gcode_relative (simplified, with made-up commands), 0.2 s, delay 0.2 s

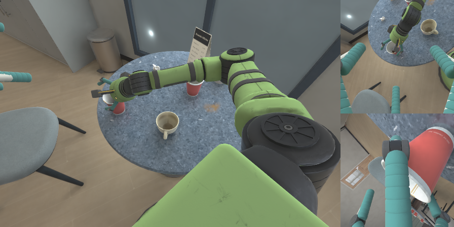R 604 -152 838, 73 29 -62, -57 -22 -79, 102. L 442 6 1147, 21 -75 -63, -96 -27 0, 102. Camera 106 -49 1305, 45 -39 -80, -66 -76 0

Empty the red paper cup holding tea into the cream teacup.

T1 G91 G1 X0.0 Y0.0 Z0.0 A0.0 B0.0 C0.0 S76.1
